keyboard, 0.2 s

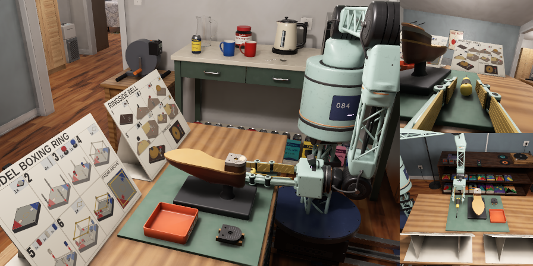R 172 655 1061, -95 8 30, 30 0 95, 61. Base. Camera 1505, 0 43 90, 100 -1 0

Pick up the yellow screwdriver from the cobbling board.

> f1
